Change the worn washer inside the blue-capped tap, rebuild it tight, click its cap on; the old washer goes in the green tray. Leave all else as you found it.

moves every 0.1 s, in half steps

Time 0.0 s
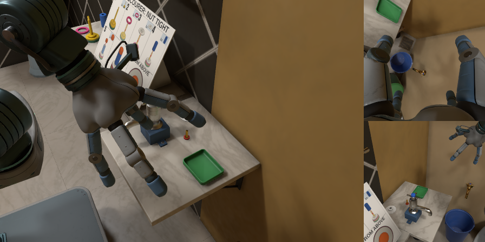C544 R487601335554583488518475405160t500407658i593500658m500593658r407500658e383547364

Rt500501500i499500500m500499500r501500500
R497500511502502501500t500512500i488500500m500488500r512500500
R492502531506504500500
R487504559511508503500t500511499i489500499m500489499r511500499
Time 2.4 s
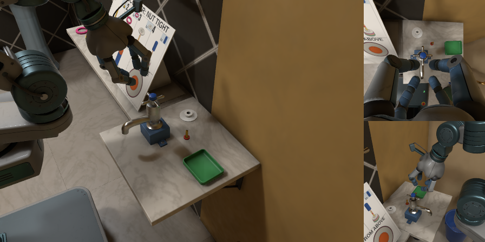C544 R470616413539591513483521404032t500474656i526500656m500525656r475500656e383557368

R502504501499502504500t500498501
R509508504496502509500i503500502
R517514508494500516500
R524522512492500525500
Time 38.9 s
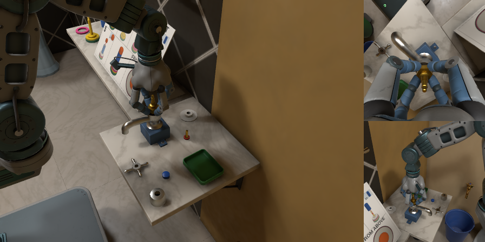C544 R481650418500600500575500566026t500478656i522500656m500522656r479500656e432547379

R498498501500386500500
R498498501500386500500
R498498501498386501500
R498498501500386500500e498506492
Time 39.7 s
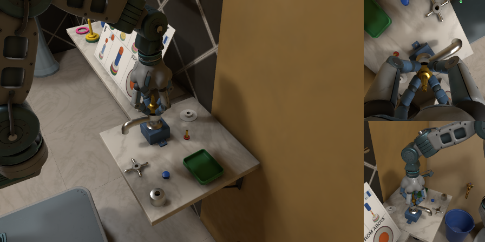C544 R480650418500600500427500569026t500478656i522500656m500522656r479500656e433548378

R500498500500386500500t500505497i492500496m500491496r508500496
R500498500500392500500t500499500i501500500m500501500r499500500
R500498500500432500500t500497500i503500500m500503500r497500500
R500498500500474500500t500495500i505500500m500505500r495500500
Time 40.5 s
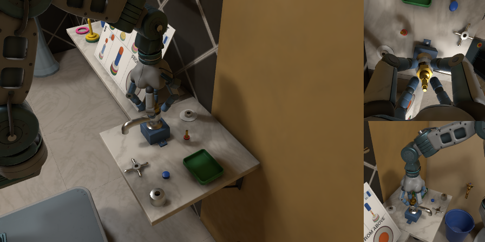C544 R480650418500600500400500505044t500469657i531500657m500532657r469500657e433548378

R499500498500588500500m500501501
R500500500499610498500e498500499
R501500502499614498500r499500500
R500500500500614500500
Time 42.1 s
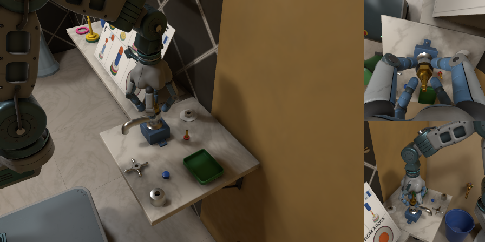C544 R480650418500600500599500486046t500468658i532500657m500533658r467500657e432547380

R500500500500614500500
R500500500500614500500
R500500500500614500500e499500498
R500500500500614500500
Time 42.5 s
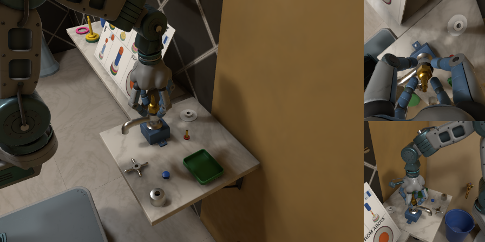C544 R480650418500600500556500417046t500468658i532500657m500533658r467500657e432546381

R500498500500614500500
R500498500500614500500
R500500500499606498500
R500500500499568498500
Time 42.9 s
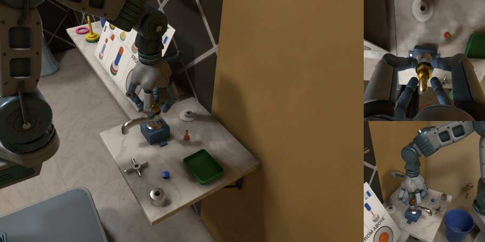C544 R481650418500600500478500402046t500468658i532500657m500533658r467500657e432545381

R498500501500526500500
hold
Rt500506500i495500501m500493500r505500501
Rt500512500i489500501m500487500r511500501
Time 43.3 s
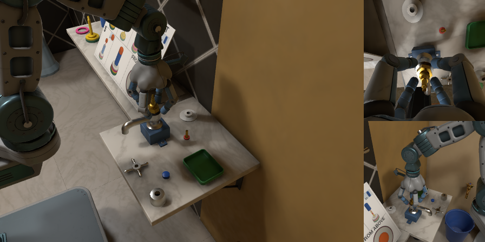C544 R480650418500600500467500406044t500469658i532500657m500532658r468500657e432545382

Ri488500500r512500500
Rt500504499i494500498m500493498r506500498
R500500500t500509495i484500491m500485492r515500492
Rt500513492i478500487m500480488r521500488
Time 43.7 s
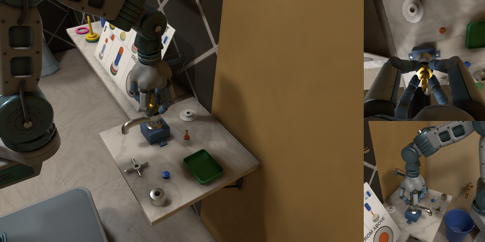C544 R480650418500600500467500405026t500477657i525500658m500522657r476500657e432545382

R500498500500492500500t500513493i477500488m500480489r521500489
R500496500500454500500t500513493i476500487m500479488r522500488
R500496500500412500500
R500494500500390500500t500515493i474500486m500477487r524500487
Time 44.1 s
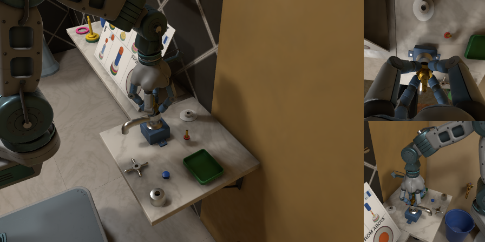C544 R480650418500600500499500400024t500478656i524500657m500521656r477500657e432546382

R500492500500386500500t500517491i471500483m500474484r527500484
R501492502502386499500t500519490i468500481m500471482r530500482
R501492502502386499500t500520489i467500479m500470480r531500480e501506487
R500492500500384500500
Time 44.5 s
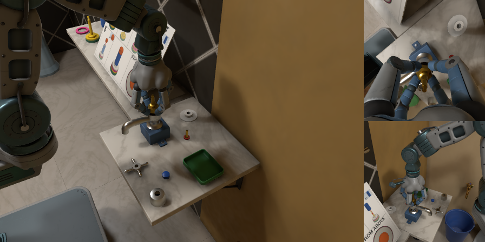C544 R480650418500600500573500432024t500478656i524500657m500521656r477500657e432546380

R498492501500384500500i467500480m500470481
R499492502501386502500
R498490501501386502500
R498492501500386500500
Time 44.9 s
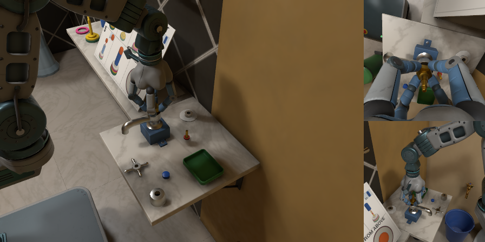C544 R481650418500600500600500509023t500478656i524500657m500521656r477500657e432547379

R498492501500386500500
R498490501500386500500
R498492501500386500500
R498492501500386500500
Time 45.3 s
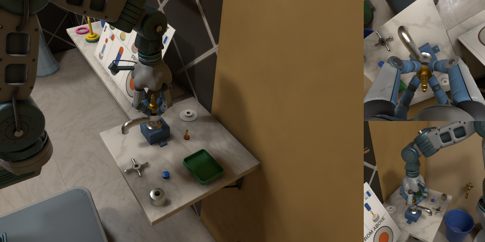C544 R481650418500600500560500580023t500478656i524500657m500521656r477500657e432547379

R498492501500386500500
R498492501500386500500
R498490501500386500500
R498490501500386500500e498506492
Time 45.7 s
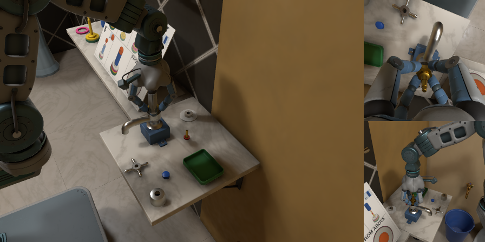C544 R481650418500600500481500598023t500478656i524500657m500521656r477500657e432547379

R498492501500386500500
R498492499500386500500
R498494499500386500500
R500500500500386500500
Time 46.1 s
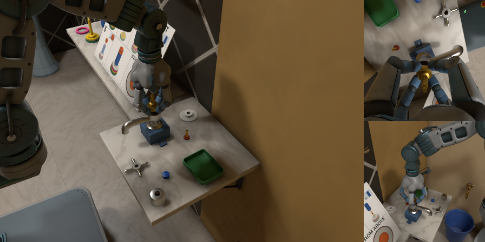C544 R480649418500600500415500552023t500478656i524500657m500521656r477500656e432548378

R499500498500394500500
R500500500499432498500i467499479m501470481r531499481
R500500500499474498500
R499500498500496500500
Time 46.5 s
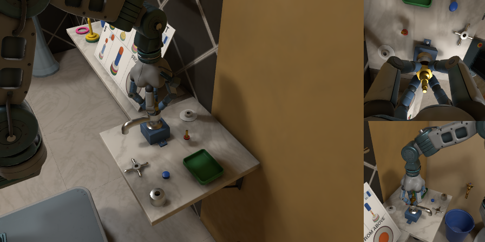C544 R480649418500600500400500503023t500478656i524500657m500521656r477500656e432548378

Rt500517491i470499482m501473484r528499483
Rt500513494i476499487m501480489r522499488
R500496500i476499487m501480489r522499488
R500478500i476498487m501479489r522498488
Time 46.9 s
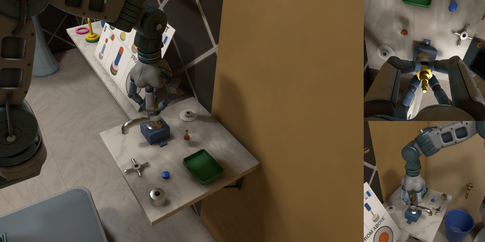C544 R480649418500600500400500503024t500478656i524500657m500521656r477500656e432548377

R506462500500504500500i476498487m501479489r522498488
R530460496500516500500i476498487m501479489r522498488
R554474492500528500500t500515492i473498485m501476486r525498486
R565494489500534500500t500517491i470498482m501473483r529498483
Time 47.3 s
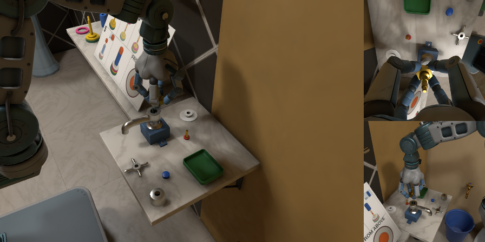C544 R486642417500600500401500514024t500478656i524500657m500521656r477500656e433548377

R563508489500536500500t500520489i467498479m501470481r531498480
R559514490500536500500i467498479m501470481r531498480
R556516491500536500500i467498479m501470481r531498480
R552516492499536498500t500519490i467498479m501470481r531498481
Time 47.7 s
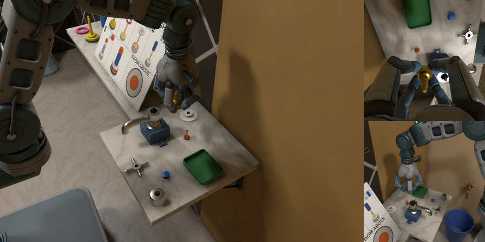C544 R499644415499600500408499540023t500479656i524500657m500521656r477500656e442552380

R552518492499536498500i467498479m501470481r531498481e535526507
R550520493499536498500i467498479m501470481r531498481
R547524491499538498500i467498479m501470481r531498481
R546528494499538498500i467498479m501470481r531498481
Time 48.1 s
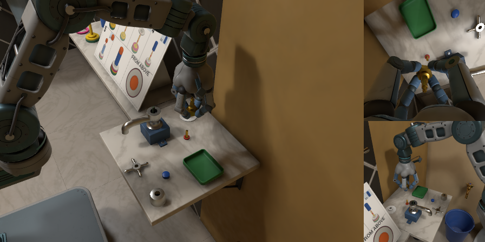C544 R509649413500600500422500563023t500478656i524500657m500521656r477500656e450557382

R542534495500536500500i467498479m501470481r531498481
R537542492500536500500i467498479m501470481r531498481
R531550494499536498500i467498479m501470481r531498481
R524558496499534498500i467498479m501470481r531498481
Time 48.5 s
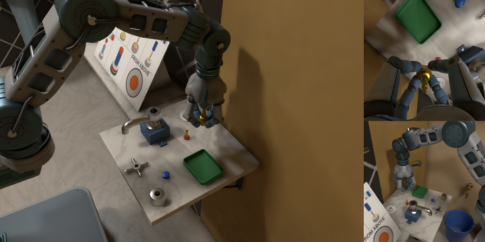C544 R517656411499600500439500579023t500478656i524500657m500521656r477500656e458563385

R518562497501532498500i467498479m501470481r531498481
R510562499501526498500i467498479m501470481r531498481
R504556499500518500500i467498479m501470481r531498481
R502544499500508500500i467498479m501470481r531498481
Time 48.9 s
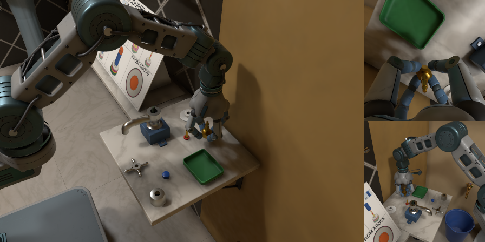C544 R520670411499600500458500591023t500478656i524500657m500521656r477500656e463569387

R502530499i467498479m501470481r531498481
R498516499i467498479m501470481r531498481
R498504501i467498479m501470481r531498481
Ri467498479m501470481r531498481
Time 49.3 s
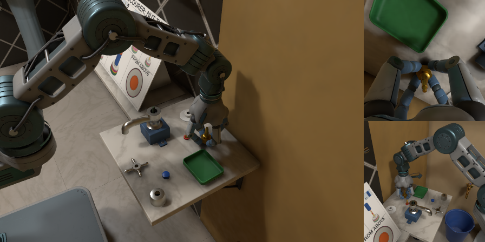C544 R520675411500600500459500591023t500478656i524500657m500521656r477500656e464570387

Ri467498479m501470481r531498481
R500500500t500515493i474498486m501477487r524498487
Rt500505498i491499496m500492496r509499496
R500498500t500499500i501500500m500501500r499500500
Rt500497500i503500500m500503500r497500500
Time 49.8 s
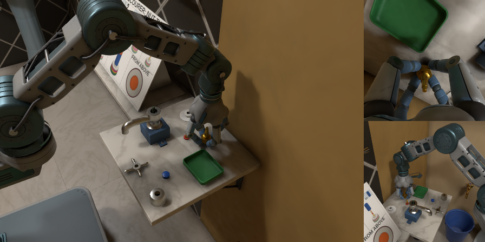C544 R520675411500600500459500591027t500477656i525500657m500523657r475500657e464570387

R500498500t500495500i505500500m500505500r495500500
Rt500493500i506500500m500508500r494500500
Rt500494501
R500496500i502500500m500505501r497500501
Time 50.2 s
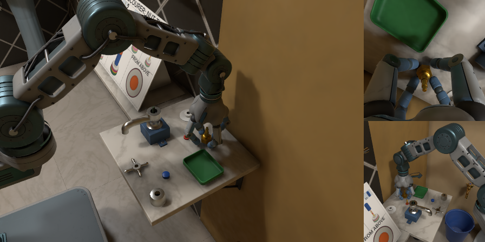C544 R520674411500600500459500591041t500470657i531500657m500530657r470500657e464570387

R500480500
R500456500t500504501i496500501m500497501r504500501
R500426500i496500500m500496500
R496406501t500505500i495500500m500495500r505500500
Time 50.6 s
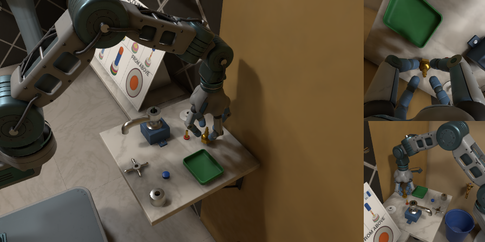C544 R520663411500600500459500591037t500473658i528500658m500528657r472500658e461566386

R484398502t500504500i495500500m500495500r505500500
R467404507t500504498i495500498m500495498r505500498
R439424510t500502500i497500500m500497500r502500500
R417446514t500504498i494500497m500494497r507500497e432458479
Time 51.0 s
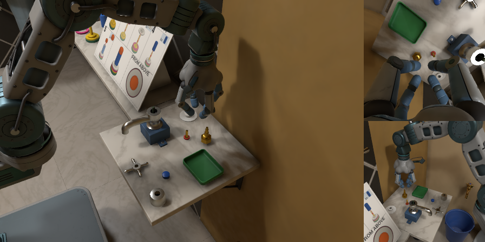C544 R511645413501600500459500591028t500477657i523500657m500523657r477500657e451556383

R401468517t500499501i501500501m500501501r499500501e429462476
R395486516t500503499i495500498m500495498r506500498
R395498518t500498501i502500501m500502501r497500501
R403506516r498500501
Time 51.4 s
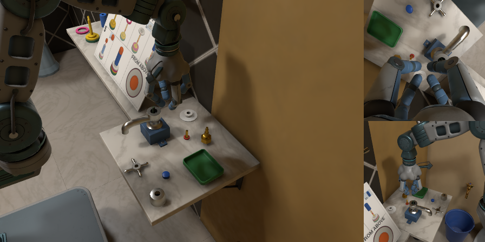C544 R489642416501600500459500591025t500478657i521500656m500521656r479500656e436549379

R425522512t500498501m500503502
R450536507t500504500i498500501m500498501r503500501
R476538504r504500500
R492528502t500505500i496500501m500495500r505500500
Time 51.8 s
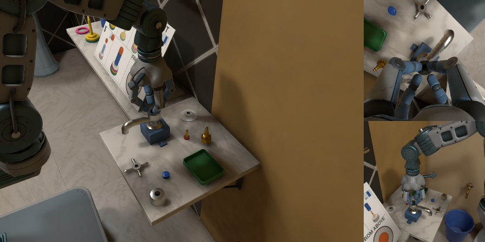C544 R480649418500600500459500591022t500480657i521500657m500521657r480500657e432547378

R498516501t500504500i496500500m500495500r505500500
R500506500t500504500i495500500m500495500r505500500
Rt500505500i499500500m500495500r505500500
Rt500505500m500495500r505500500
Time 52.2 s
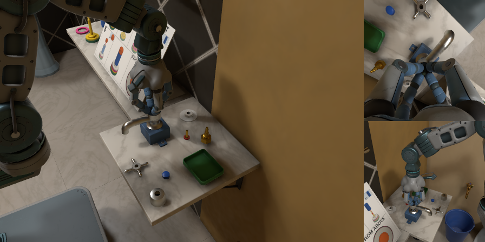C544 R480650418500600500459500591011t500485657i519500658m500515657r486500657e432547379

Rt500505500m500495500r505500500
Rt500505500m500495500r505500500
Rt500503500m500495500r505500500
Rt500501499i497500499m500498499r502500499
